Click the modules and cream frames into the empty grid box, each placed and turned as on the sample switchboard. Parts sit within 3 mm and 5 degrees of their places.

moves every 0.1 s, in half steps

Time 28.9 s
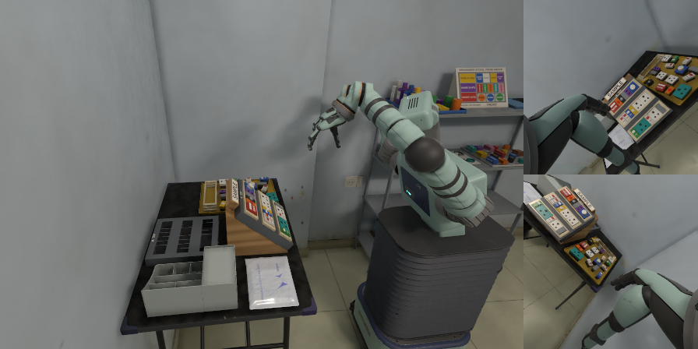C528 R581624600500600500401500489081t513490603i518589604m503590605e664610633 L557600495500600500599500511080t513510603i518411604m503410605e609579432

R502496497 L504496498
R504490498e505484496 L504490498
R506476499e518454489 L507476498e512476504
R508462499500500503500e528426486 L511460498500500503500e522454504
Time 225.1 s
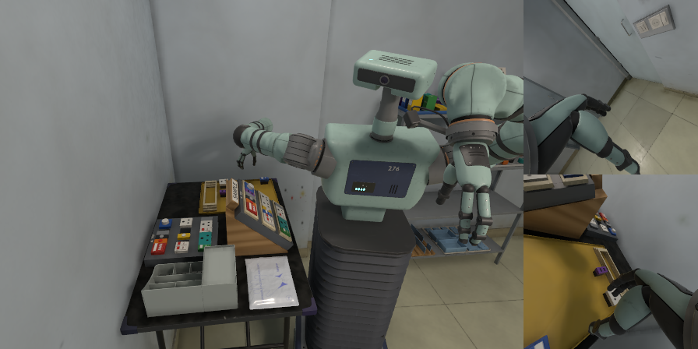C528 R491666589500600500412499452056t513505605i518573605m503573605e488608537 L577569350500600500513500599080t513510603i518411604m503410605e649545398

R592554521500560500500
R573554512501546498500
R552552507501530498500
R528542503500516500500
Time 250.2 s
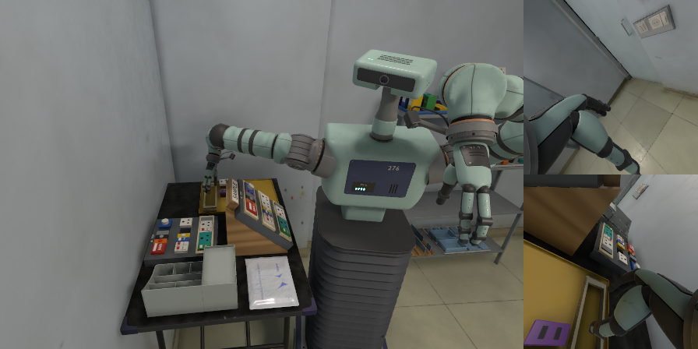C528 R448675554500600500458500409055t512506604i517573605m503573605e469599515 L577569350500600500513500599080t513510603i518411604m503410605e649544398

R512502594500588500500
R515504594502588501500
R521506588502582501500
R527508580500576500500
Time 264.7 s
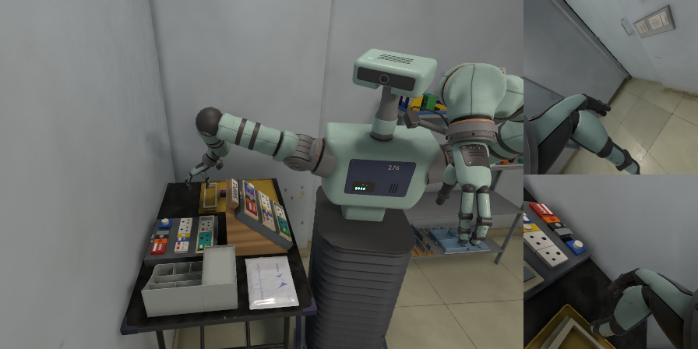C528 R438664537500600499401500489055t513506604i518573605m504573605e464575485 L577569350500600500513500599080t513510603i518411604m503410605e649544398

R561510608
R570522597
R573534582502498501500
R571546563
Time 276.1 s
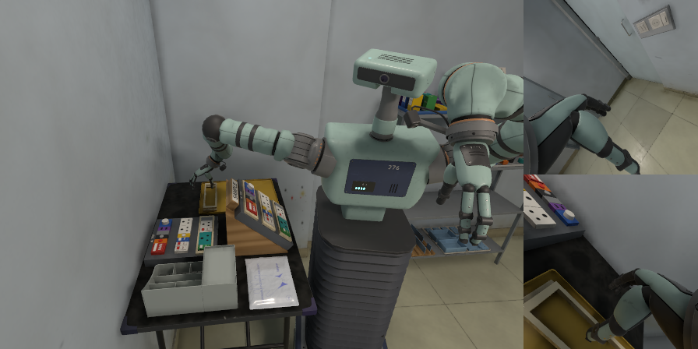C528 R439676555500600499401499488070t512498604i517580606m503580605e465588504 L577568350500600500513500599080t513510603i518411604m503410605e649544398

R537556538
R520550520
R508536506
R503524502
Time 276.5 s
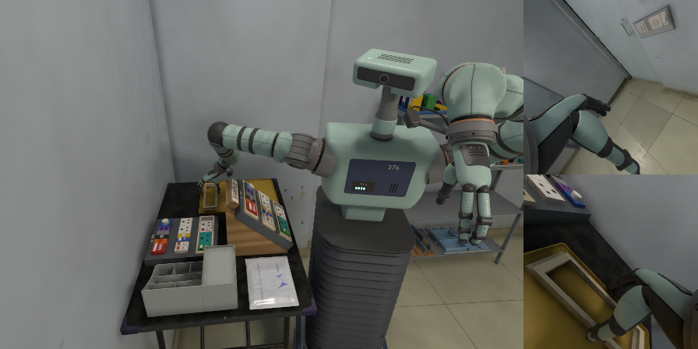C528 R444686560500600499401499488070t512498604i517580606m503580605e467596511 L577568350500600500513500599080t513510603i518411604m503410605e649544398

R502514501
R502506501
hold
R502500501
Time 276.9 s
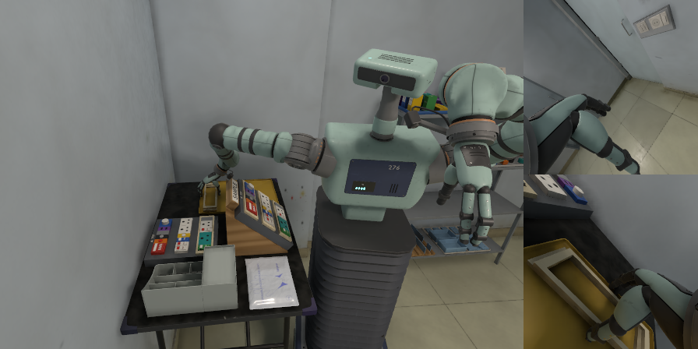C528 R444689560499600500401499488070t512498604i518580605m503580605e468597512 L577569349500600500513500599080t513510603i518411604m503410605e649544398

hold
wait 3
Rt500506500i500495500m500495500
hold
Rt500506500m500495500
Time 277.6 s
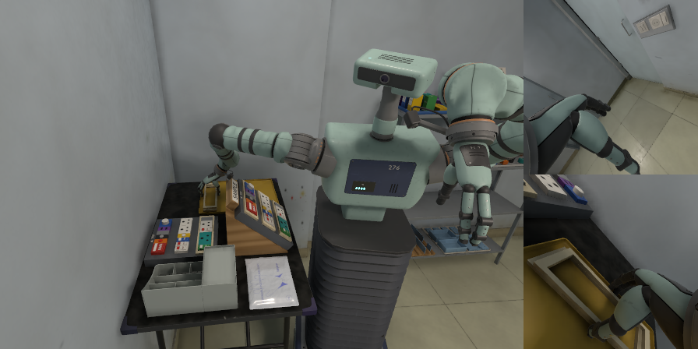C528 R444689560499600500401499488061t512503604i518577605m503576605e468597512 L577569350500600500513500599080t513510603i518411604m503410605e649544398

Rt500506500i500495500m500495500
Rt500506500i500495500m500495500
Rt500501500m500495500
Rt500504500i500498500m500499500
Rt501514500i500494500m501497500
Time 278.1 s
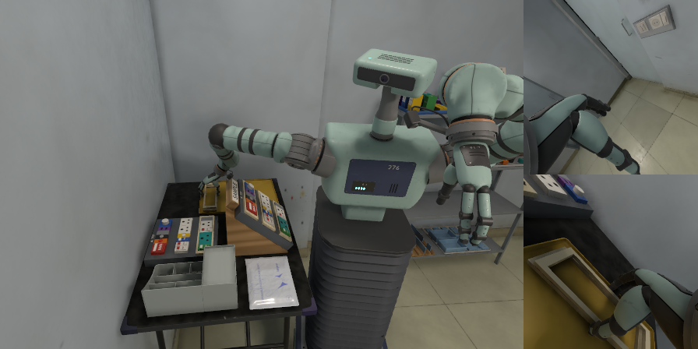C528 R444689560500600500401499488056t513504604i518573605m503573605e468597512 L577569350500600500513500599080t513510603i518411604m503410605e649544398

Rt501523498i500489499m501495499
Rt501524497i500486499m500493499
R502494501t501524497i500485499m500491499
R502488501501500498500
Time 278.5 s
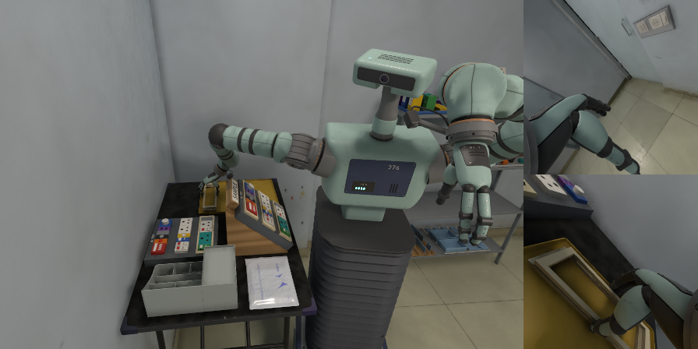C528 R444689560500600500401499488054t513507605i518573605m503574605e467597512 L577569350500600500513500599080t513510603i518411604m503410605e649544398

R502478501
R502468501i499485499
R490452497
R473430490
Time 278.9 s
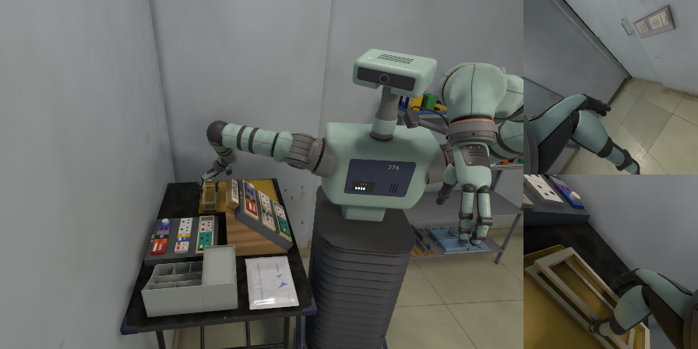C528 R443682560500600500401500488054t513507605i518573605m503573605e466593509 L577569350500600500513500599080t513510603i518411604m503410605e649544398

R457428471
R449444445
R452466417
R464484398
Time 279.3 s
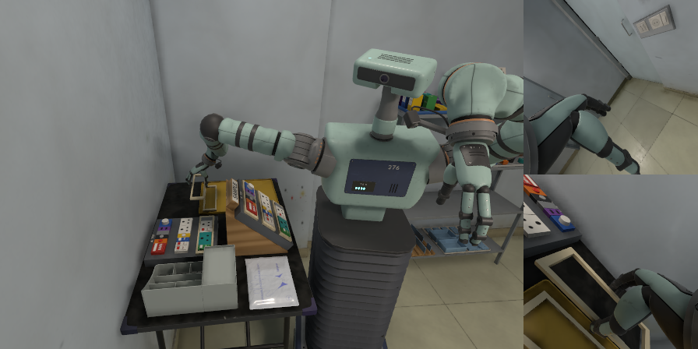C528 R434671550500600500401500488054t512507605i518573605m503573605e463583496 L577569350500600500513500599080t513510603i518411604m503410605e649544398

R477494388498502499500
R487496383
R493496382
R498498382
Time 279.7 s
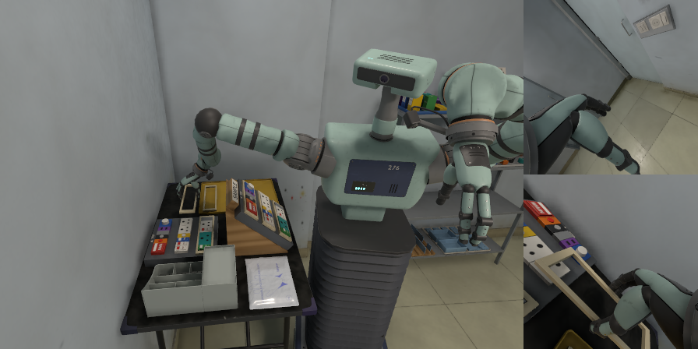C528 R429670522501600500401501489054t513507605i518573605m503573605e464573480 L577569349500600500513500599080t513510603i518411604m503410605e649544398

R503498382
R506496382
R508500386
R509506397
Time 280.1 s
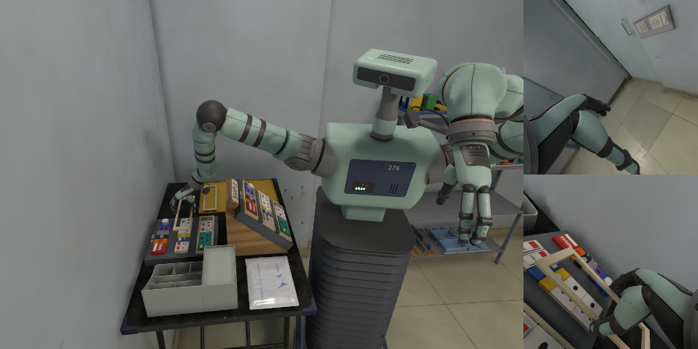C528 R429670499501600500401501489054t513507605i518573605m503573605e468564468 L577569350500600500513500599080t513510603i518411604m503410605e649544398

R509520414
R509538434
R505538459
R504518485
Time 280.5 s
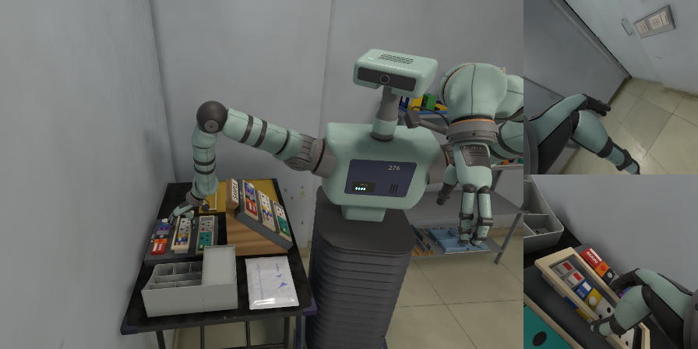C528 R431678480501600500401501489054t513507605i518573605m503573605e468565466 L577569349500600500513500599080t513510603i518411604m503410605e649544398

hold
R503496502499502502500
hold
hold
